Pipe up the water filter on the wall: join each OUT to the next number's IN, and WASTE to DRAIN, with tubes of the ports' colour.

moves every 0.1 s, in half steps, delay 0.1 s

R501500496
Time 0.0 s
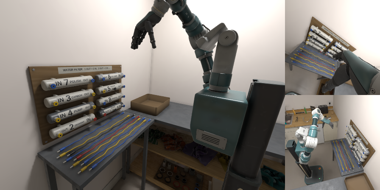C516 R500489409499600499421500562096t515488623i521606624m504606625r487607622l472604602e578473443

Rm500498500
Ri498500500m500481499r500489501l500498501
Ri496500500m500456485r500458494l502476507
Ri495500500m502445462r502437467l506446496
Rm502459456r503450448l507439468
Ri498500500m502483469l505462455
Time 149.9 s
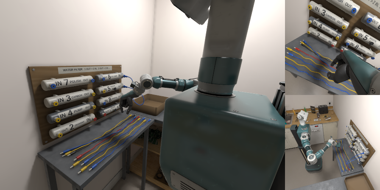C516 R478581435490598483414500551012t515528625i515567626m507543574r490541566l479539560e587540436

R456504484491504503500e464498509
R441520479491504503500
R424530473490506504500
R416540467489506505500
R410544464489506505500
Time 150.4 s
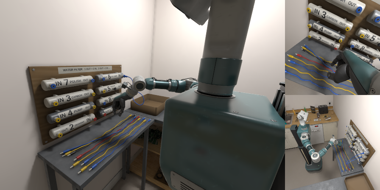C516 R465584431487596476416502555012t515528625i515567626m507543574r490541566l479539560e574541439

R409544466489508505500
R407544464489510508500
R409544463490510510500
R409544460490512510500
R409542460491512508500e418532476
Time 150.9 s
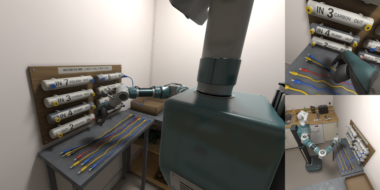C516 R440596422479592467420504560012t515528625i515567626m507543574r490541566l479539560e552550438

R410542461491512508500e419532470
R414540463491512508500e426534466
R427538467491512508500e437534466
R440534472493510507500
R458532477494508506500
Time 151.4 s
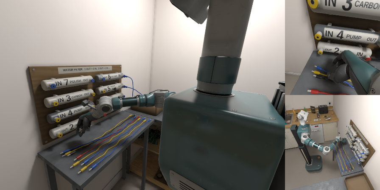C516 R415608412468586461427504569012t515528625i515567626m507543574r490541566l479539560e528560429

R473530481496506504500
R487518490
hold
hold
hold
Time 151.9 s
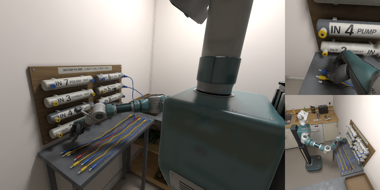C516 R409613409465585460429504571012t515528625i515567626m507543574r490541566l479539560e525564426

R495508491503502500500
R485522484504504501500
R479534476507506502500
R478538474507508502500
R483540480506506500500
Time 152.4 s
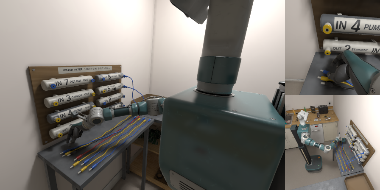C516 R406619406463586464432501573012t515528625i515567626m507543574r490541566l479539560e522567423

R489538488503504500500
R496532496
R499522496e493506493
hold
R500502497
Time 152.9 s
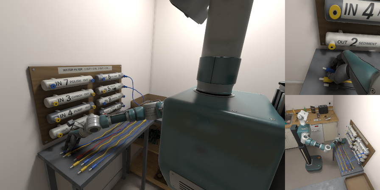C516 R403627405462586466434500575011t515529625i515567626m507543574r490541566l479539560e519572418

hold
hold
Rt499506500i500496500
hold
Rt499507499i500495500
R501502499t499507499i500495500
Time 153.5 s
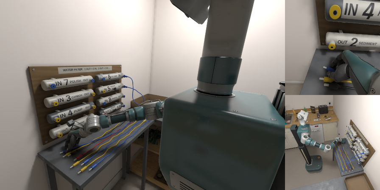C516 R403627405462586466434500575006t516532625i515563626m507543574r490541566l479539560e518571418

Rt499506499i500495500
Rt499500500i500498500
Rt500505498i501493497m500500499r500500499l500500499
Rt501512496i502487495m500500497r500500497l500500497
Rt501516494i503484494l501500497
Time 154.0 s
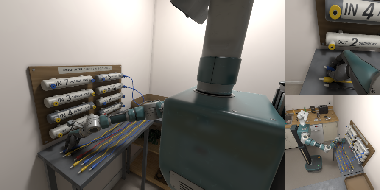C516 R403627405462586466434500575001t516535624i516560626m507543574r490541565l479539559e519571418

Rm500500497r500500497
Rm500500497r500500497l501501497
Rm500500497
Rm500500497r500500497l500500498
Rm500500497r500500497l500500498
hold
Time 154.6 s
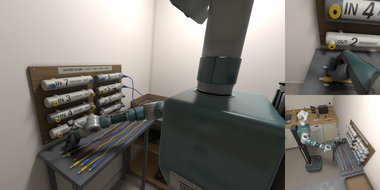C516 R404627405462586466434500575000t516536624i516559625m507544568r490540559l479539554e519571418

Rm500500497r500501497l500501498
hold
Rm500500497l500501499
hold
Rm500501498r499501499l500501499
hold
R500498497
R500494497
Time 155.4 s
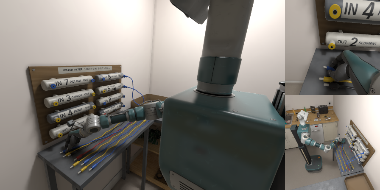C516 R404627405462586466434500575000t516536624i516559625m507545563r490542556l478542551e519571418

Rt501512496i501487496r500501500
R500494497t501508498i500492498
Rt501506498i501493498
Rm500500501l500500501
Rr500500501
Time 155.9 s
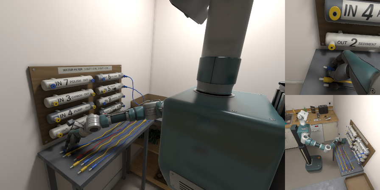C516 R404626405462586466434500575001t516536624i516560626m507545563r490543556l478542551e519571419

Rt501509497i501491497
Rt501510497r500501500l501500500
R501498499
Rm500500499r500500499l500500499
R503494497r500500499
R506488494
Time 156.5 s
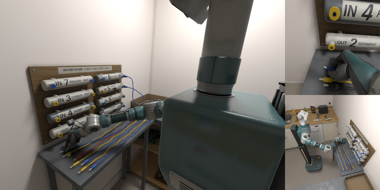C516 R404626405462586466434500575001t516536624i516559626m507545563r490543557l478542551e519571419

R510480493500502500500
R513474490
R516468490499506499500
R518462496497512497500
R520456503497516497500
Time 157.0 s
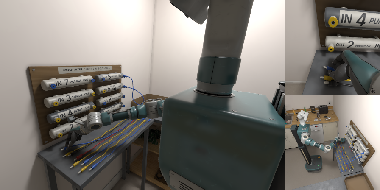C516 R406621404461586467435500576001t516536624i516559626m507545562r490543556l478542551e521570421

R521452510494518497500e510478516
R522450520492520497500
R525446529492522497500
R526442533492524497500
R525442537492524497500
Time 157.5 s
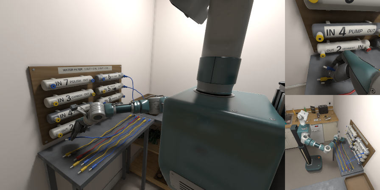C516 R412608408457585469450506586001t516536624i516559626m507545562r490543556l478542551e525565425

R523442539492524497500
R523442539492524497500e508470514
R525442537492524497500e508468514
R523440536493526498500e508472511
R523442536493526498500e505476509
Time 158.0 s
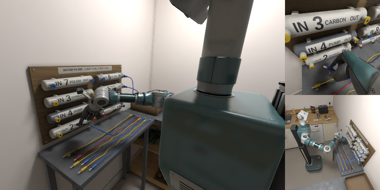C516 R418592419452583472471515595001t516536624i516559626m507545562r490543556l478542551e529558429

R522444534493524498500e505474509
R522444534494524497500e505470509
R522442532494524497500
R522442532493526498500
R523444530493526498500
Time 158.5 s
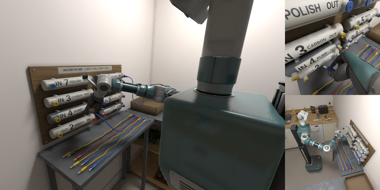C516 R424577429448582479494521598001t515536624i516559626m507545562r490543556l478542551e530550432

R523442530496526499500
R523440530496526499500
R525440529494526500500
R526440530496526501500
R526440530497526500500e499466501
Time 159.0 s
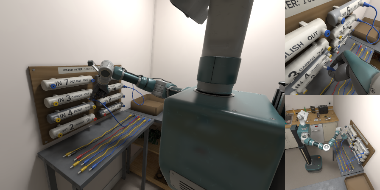C516 R431561439444582487518527595001t515536624i516559626m507545562r490543556l478542551e530543433

R525438529497526500500e496460501
R522440526497524500500t503510497
R519446523497522500500
R514456520499522499500
R508464520499520499500
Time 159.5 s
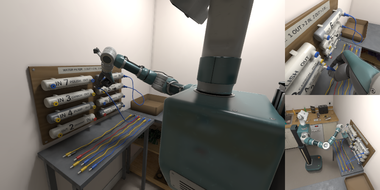C516 R437546447441581498539530587001t516536624i516559626m507545562r490543556l478542551e530535433

R498474516499516501500
R490484513499514501500
R486492511499512501500
R483496508500508500500
R487498504
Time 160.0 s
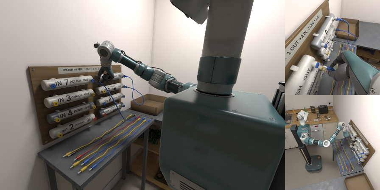C516 R436540452441581505551532580001t516536624i516559626m507545562r490543556l478542551e525530430

hold
R500498497
hold
hold
hold
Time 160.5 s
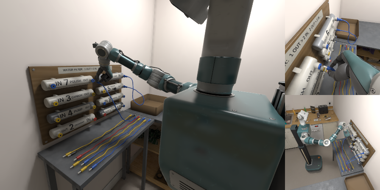C516 R435540454441581506552532579001t516536624i516559626m507545562r490543556l478542551e523530429

R496498496
R490498496
R490496496
R493496496
hold
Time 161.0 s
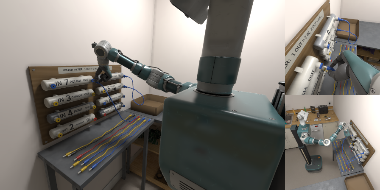C516 R433540454441581506552532579001t516536624i516559626m507545562r490543556l478542551e522529428

hold
hold
hold
hold
hold
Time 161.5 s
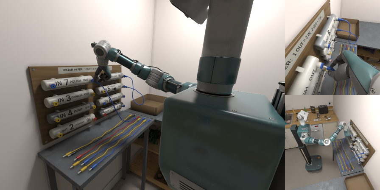C516 R433540454441581506552532579001t516536624i516559626m507545562r490543556l478542551e521529428

hold
hold
R499500499
R496500499
R494498500
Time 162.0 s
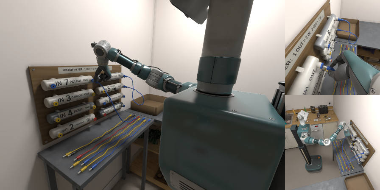C516 R433540454441581506552532579001t516536624i516559626m507545562r490543556l478542551e521529428

hold
R499498499
hold
hold
hold
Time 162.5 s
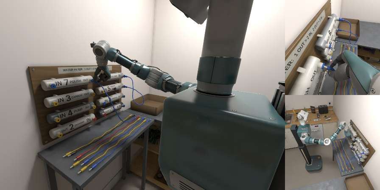C516 R431540454441581506552532579001t516536624i516559626m507545562r490543556l478542551e520529428

R501496496t501509497
R501494499
R501492499t502508498i501492498
R501494499m499500501
R501494499t502507498
R500494500r500500501l501500501
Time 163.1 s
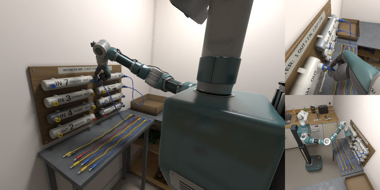C516 R432539455441581506552532579001t516536624i516560626m506545563r490543556l478542551e520528427

R499494499i501492497
R497496500
R496498499m500500501
R496498499
R496500499t503509497i501490497
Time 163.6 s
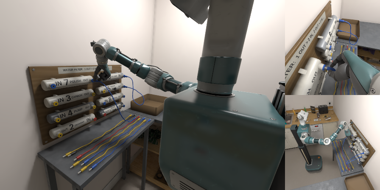C516 R431538455442581506552532579001t515536624i516560625m506544564r490543557l478542552e520528427

R496500499t503511497i502489497m500500499r500500499l500500499
Rt503512497i502487496
Rt504513496i503485495
Rt504514495i503483494
Rm500501500
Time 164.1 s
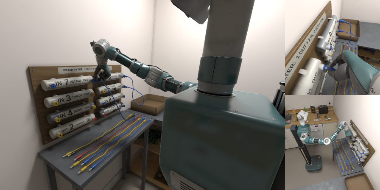C516 R431538456442581506552532579000t515537624i516560626m506544563r490543556l478542551e519528427

hold
hold
hold
hold
R499500496t503507498i501491497
R502500493t500501500i500499500
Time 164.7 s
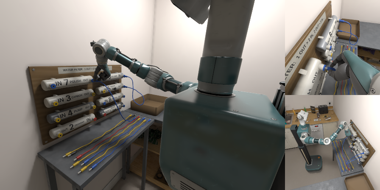C516 R431538456442581506552532579000t515538624i516560626m506545563r490543556l478542551e519528427

R506502492t500499500i500501500
R512506489t500499500i500501500
R519508485t500498500i500502500
R524510482t500496500i500502500m500500502r500499502l500499501
R517508486t500496500m500497505r500500504l501498505
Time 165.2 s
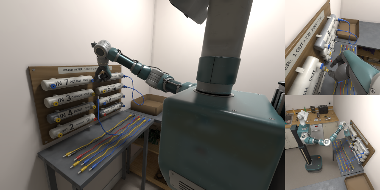C516 R433540454441581506552532579003t515535624i516562626m506545563r490543556l478542551e521529428

R507504493m500499504r500499504l500499504
Rm500499507r500498507l500499503
Rl500500502
Rm500500505r500499504
Rt500499500r500500502l501500502
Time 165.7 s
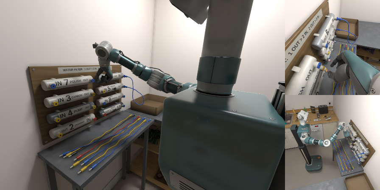C516 R435541453441581506552532579006t515532624i516563626m506543572r490540565l478540556e523531429

Rm500500502
Rl500500502
Rl500500502
hold
R500498494
Re500492500
hold
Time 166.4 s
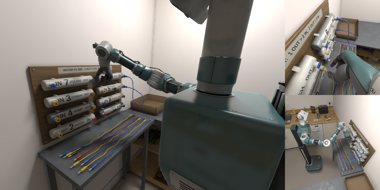C516 R435541452441581506552532579007t514531624i516563626m506543574r490540566l478540559e523531429

hold
Rt500504500i500494499
hold
Rt500504500i500494500
Rt500504500i500496500
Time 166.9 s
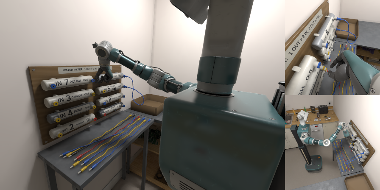C516 R435540452441581506552532579000t515535624i516557625m506543574r490540566l478540559e524530429

Ri500496500
R500498497t501504500i501495500
Rt500504500
Rt500504500
R500496497t500504500
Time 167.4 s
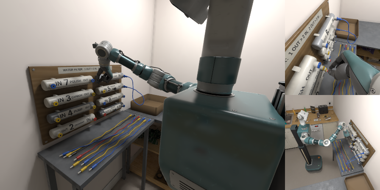C516 R435540453441581506552532579000t515539624i517553626m506543574r490540566l478540559e524530429

R500494497t501506498i501491497
R496494499t501508497i502489496m500500497r500500497l501500497
R494496500t501504498i501494498
Rm500500497r500500497
R499498499m500500497r500500497l500500498
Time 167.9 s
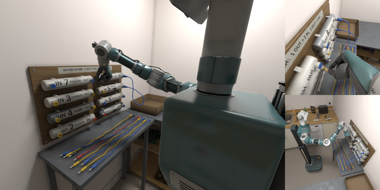C516 R434540453441581506552532579000t515540624i517551625m506543571r490540563l479540557e523529429

Rt500504499m500500497r500501498
hold
hold
R497500500
R494500503i501496499
R491500503
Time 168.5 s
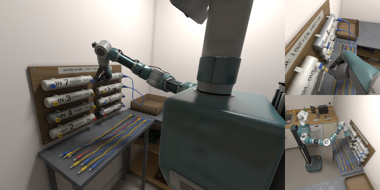C516 R434540454441581506552532579000t515540624i517551625m506543568r490541561l479540555e522529429

R493498501
R496498499t500503498
hold
hold
Ri500497499
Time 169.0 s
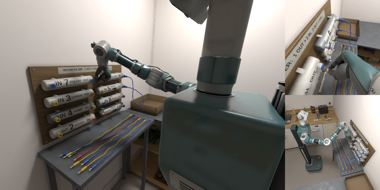C516 R432540455441581506552532579000t515539624i518551625m506543568r490541561l479540555e521529428

hold
R500494494501494499500t500500499i499502500m500500501r500500501l500500501
R499494493503488500500t500493500i498510501m500500504r500500502l500500502
R495506483504482499500t500489501i497519502m500500506r500498503l500499504
R492526474504476499500t500490501i498516501r500499503
R485546462504470499500i499511499l500500502
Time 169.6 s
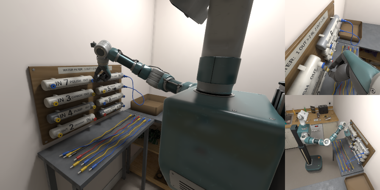C516 R432540453442581503546530583002t515533624i516556627m506543572r491540563l479539557e522529429

R483564450507466499500t500498500i500503498r500500502
R478576443507464499500i500502499r500500501
R479582440507464499500e511544506
R479582440508462500500e514540506
R480580442510462502500
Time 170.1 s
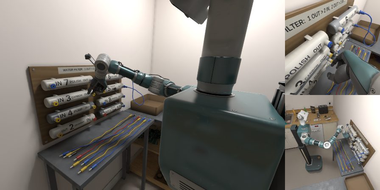C516 R426557441444582490519524595012t515527624i515566626m506543574r491540566l478539559e525540431

R480578444508462503500t500501500
R480578444508462503500
R480578444508462503500
R480578444508462503500e506538494
R480580442508462503500e504536493
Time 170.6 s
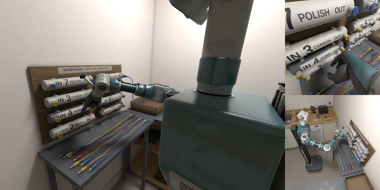C516 R420579426449583478484516597012t515528624i515566626m506543574r491540566l478539559e528552431

R481582440508464503500e502540490
R483584442508464503500e499544487
R483580445510466504500e497540486
R484572452507470504500e496532487
R487560460506474503500
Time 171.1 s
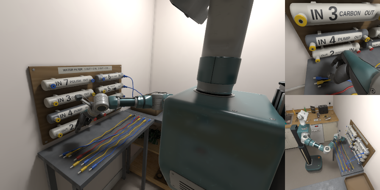C516 R415601411456584468451507587012t515528624i515566626m506543574r491540566l478539559e528562428

R488546473504480504500
R490534481503484503500
R493518490
hold
hold
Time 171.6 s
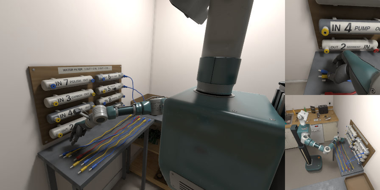C516 R412613404460584464437504577012t515528624i515566626m506543574r491540566l478539559e527567425

hold
hold
hold
R501500499
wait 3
R490504490501498501500t500505500i500495500
R478512480
R468520470501498501500i500494500
